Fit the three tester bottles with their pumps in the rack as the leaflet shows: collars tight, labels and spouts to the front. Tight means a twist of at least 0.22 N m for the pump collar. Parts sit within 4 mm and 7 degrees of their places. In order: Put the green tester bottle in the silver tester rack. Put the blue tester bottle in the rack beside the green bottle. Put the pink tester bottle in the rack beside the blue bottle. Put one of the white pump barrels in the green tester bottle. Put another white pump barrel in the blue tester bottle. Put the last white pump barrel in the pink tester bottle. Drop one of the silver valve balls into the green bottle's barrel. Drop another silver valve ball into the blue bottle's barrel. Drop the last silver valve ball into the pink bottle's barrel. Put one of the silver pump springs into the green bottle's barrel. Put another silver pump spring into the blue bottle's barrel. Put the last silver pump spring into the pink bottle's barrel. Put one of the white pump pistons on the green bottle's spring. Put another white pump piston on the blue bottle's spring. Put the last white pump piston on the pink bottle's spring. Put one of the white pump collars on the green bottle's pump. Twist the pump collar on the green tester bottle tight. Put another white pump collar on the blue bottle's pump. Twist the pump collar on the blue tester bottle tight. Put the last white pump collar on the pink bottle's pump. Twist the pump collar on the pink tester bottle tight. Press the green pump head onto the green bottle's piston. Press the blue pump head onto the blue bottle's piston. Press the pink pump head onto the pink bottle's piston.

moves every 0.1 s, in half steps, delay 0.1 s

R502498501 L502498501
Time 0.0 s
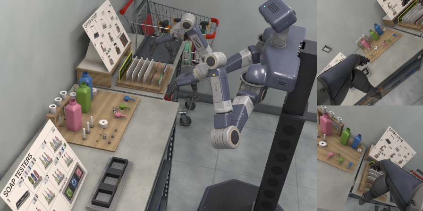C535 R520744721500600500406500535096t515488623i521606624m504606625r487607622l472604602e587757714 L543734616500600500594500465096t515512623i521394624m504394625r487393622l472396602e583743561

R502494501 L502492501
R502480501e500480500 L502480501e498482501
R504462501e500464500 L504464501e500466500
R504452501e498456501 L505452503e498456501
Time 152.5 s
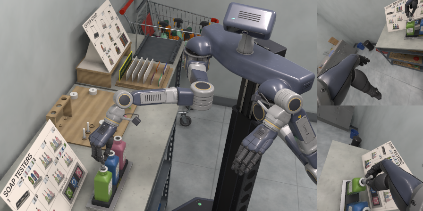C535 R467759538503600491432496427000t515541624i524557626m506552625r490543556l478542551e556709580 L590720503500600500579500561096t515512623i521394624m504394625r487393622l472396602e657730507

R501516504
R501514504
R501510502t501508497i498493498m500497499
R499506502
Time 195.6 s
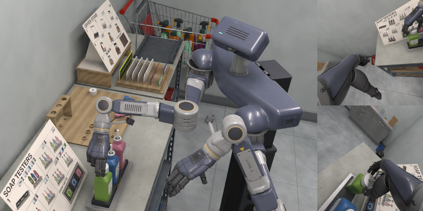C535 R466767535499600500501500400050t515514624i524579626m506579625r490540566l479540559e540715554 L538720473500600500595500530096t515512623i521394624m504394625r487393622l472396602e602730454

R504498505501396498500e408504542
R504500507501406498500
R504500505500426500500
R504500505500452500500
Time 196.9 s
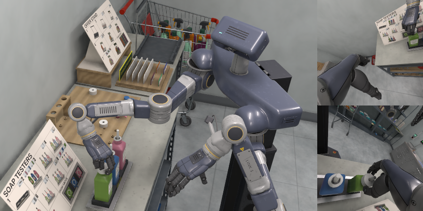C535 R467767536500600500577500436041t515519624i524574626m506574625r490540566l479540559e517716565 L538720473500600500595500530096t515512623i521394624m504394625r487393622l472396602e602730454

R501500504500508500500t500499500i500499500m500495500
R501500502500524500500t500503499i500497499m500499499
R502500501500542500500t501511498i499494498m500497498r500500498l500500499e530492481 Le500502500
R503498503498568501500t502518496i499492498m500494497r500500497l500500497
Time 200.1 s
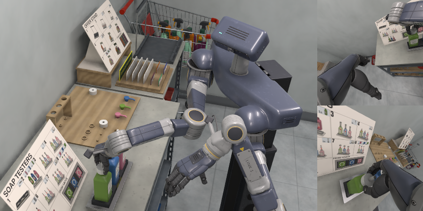C535 R466768536500600500447500585037t517519624i524571625m506571625r490543556l478542551e550723553 L538720473500600500595500530096t515512623i521394624m504394625r487393622l472396602e602730454

R502500501500408500500t500497500i500504500m500504500e581508499
R502498501500404500500t499496500i500506500m500507500r500499502l500499501
R501498504500408500500t499498500r500498506l501498505e548476500
R499498504501416502500r500499505l500499503
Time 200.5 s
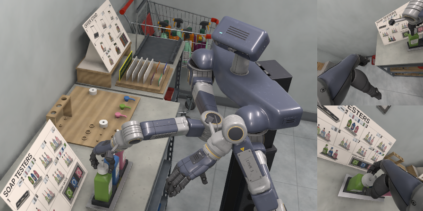C535 R467768536501600500407500537045t516516624i524576625m506576625r490543556l478542551e565724552 L538720473500600500595500530096t515512623i521394624m504394625r487393622l472396602e602730454

R501498502499424502500r500499503l500498505e508452498
R502498501500426500500r500500502l500499504
R501498504500424500500r500500502e478484496
R501498504501422502500r500500502e463508496
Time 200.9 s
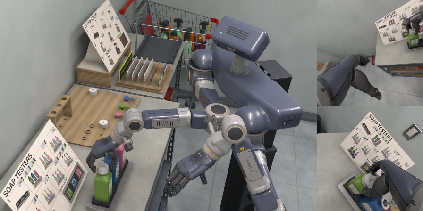C535 R466768536501600500403501477049t516515624i524579625m506579625r490541561l478539557e568714552 L538720473500600500595500530096t515512623i521394624m504394625r487393622l472396602e602730454

R501498504501416502500r500500502l501500501
R501500502500408500500r500500502l501500501
R502500501499400498500r500500502e410480506
R502498501499396498500
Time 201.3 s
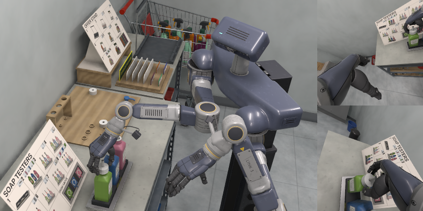C535 R466768536499600501435500424049t516515624i524579625m506579625r490541564l479539559e557713552 L538720473500600500595500530096t515512623i521394624m504394625r487393622l472396602e602730454

R503498503500396500500r500499501
R504500505500396500500e400502528
R503500503499396498500
R503498503501396498500
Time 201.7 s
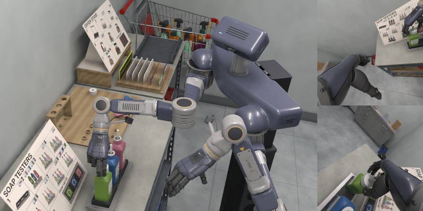C535 R466768536499600500509500400049t516515624i524579625m506579625r490540566l479539559e536712556 L538720473500600500595500530096t515512623i521394624m504394625r487393622l472396602e602730454

R504502507501404498500e417514543
R504500507499424498500e436506538
R504498505500448500500
R504498505500476500500
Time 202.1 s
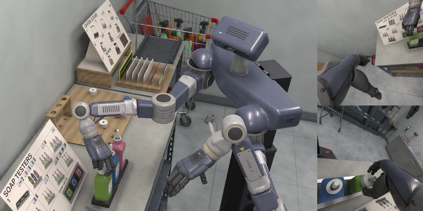C535 R467768536500600500571500430049t516515624i524579625m506579625r490540566l479539559e519714564 L538720473500600500595500530096t515512623i521394624m504394625r487393622l472396602e602730454

hold
hold
R501500502
hold
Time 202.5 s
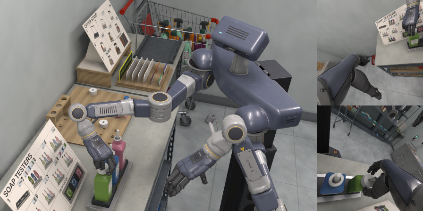C535 R467768536500600500579500438049t516515624i524579625m506579625r490540566l479539559e517714565 L538720473500600500595500530096t515512623i521394624m504394625r487393622l472396602e602730454

hold
R501498504500502500500t499505500i499495500m500495500
R501498504500504500500
R502498501500506500500t500505500i500495500m500495500
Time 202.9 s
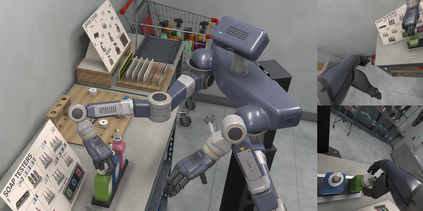C535 R467768536500600500578500438047t515516624i524578625m506578625r490540566l479539559e517714565 L538720473500600500595500530096t515512623i521394624m504394625r487393622l472396602e602730454

R502498501500506500500t500504500i500495500m500495500
R503498503500506500500t500504500i500495500m500495500
R501500504500508500500t500499500i500499500m500495500
R501500502500522500500t501504499i500498499m500499499
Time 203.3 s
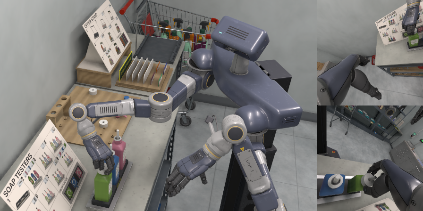C535 R467768536500600500575500434038t515519624i524572626m506572625r490540566l479539559e518714565 L538720473500600500595500530096t515512623i521394624m504394625r487393622l472396602e602730454

R503500503500542500500t501512498i499496499m500497499r500500498l500500498
R503498503500568500500t502519496i499493498m500495498r500500497e550488471
R502498501500590500500i499492499m500493498r500500497l501500497
R502500501501600502500t503517496i499491498m499492497r500500497e581488464
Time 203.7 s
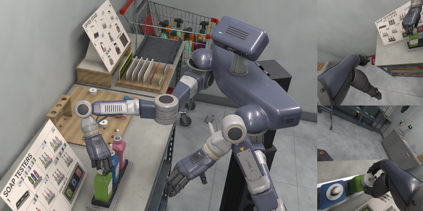C535 R466768536500600500550500413035t514521624i524571625m506571625r490540564l479539558e525713561 L538720473500600500595500530096t515512623i521394624m504394625r487393622l472396602e602730454

R501500502501602502500r500500497l501501498
R501500504501602502500r500500497l500500498e596496474
R501500504501602502500i499491498m500492498r500500497l500500498
R501498502500602500500e594512487
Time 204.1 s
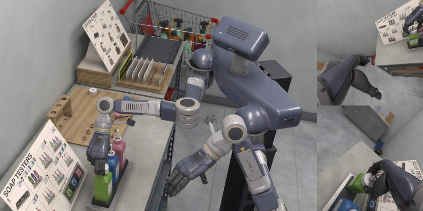C535 R466768536500600500475500403034t514522624i524571625m506571625r490540560l479540555e544711553 L538721473500600500595500530096t515512623i521394624m504394625r487393622l472396602e602730454

R501498502501600502500r500501498l500501498e588506495
R501500502501590502500e575506499 Le502502501
R501500502501580502500
R501498502502576501500r499501499l500501499
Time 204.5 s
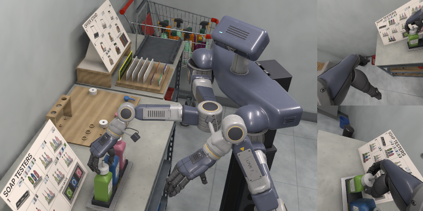C535 R466768536501600500416500446034t514521624i524571625m506571625r491541558l479540553e563713552 L538720473500600500595500530096t515512623i521394624m504394625r487393622l472396602e602730454

R500498500502576501500
R500500500501576502500e509540503
R502500501500580500500r500501499l500501499e490526501
R501498502500586500500
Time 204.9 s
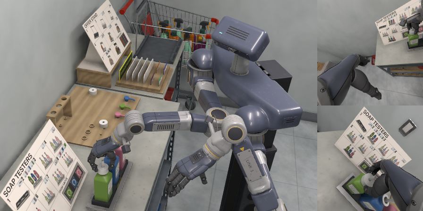C535 R466768536500600500400500502034t514521624i524571625m506571625r490541557l478541552e569721553 L538720473500600500595500530096t515512623i521394624m504394625r487393622l472396602e602730454

R499500502500590500500e448516499
R501500504498596501500
R501500504498594501500
R501500504500574500500e416482504
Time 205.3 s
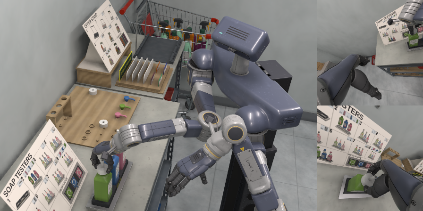C535 R466768536499600500424499565034t514521624i524571625m506571625r490542556l478542551e559724552 L538720473500600500595500530096t515512623i521394624m504394625r487393622l472396602e602730454

R501498504499550498500
R501498504498524499500
hold
hold
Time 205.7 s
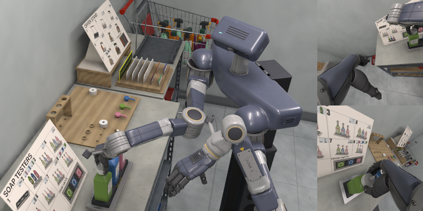C535 R466768537499600501455499589034t514521624i524571625m506571625r490542556l478542551e547722553 L538720473500600500595500530096t515512623i521394624m504394625r487393622l472396602e602730454

R502498501499498498500t502510498i499494499m500496499
R502500501499492498500t500502500i500499500m500499500
R501500502500474500500t500499500i500501500m500501500
R501498504500454500500t500498500i500503500m500503500
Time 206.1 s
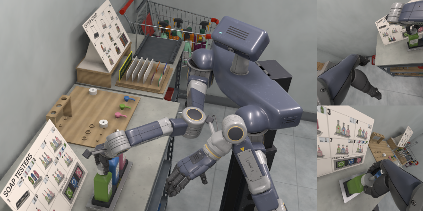C535 R466768536500600500453500588036t515521624i524571625m506571625r490542556l478542551e547722553 L538720473500600500595500530096t515512623i521394624m504394625r487393622l472396602e602730454

R503500503500430500500t500497500i500504500m500504500e576512496
R502500501498410501500t499495500i500506500m500506500r500499501l500499501
R502498501500404500500t500496500m500505500r500497503l500500503e569492500
R501496504501408502500r500499506l500499504
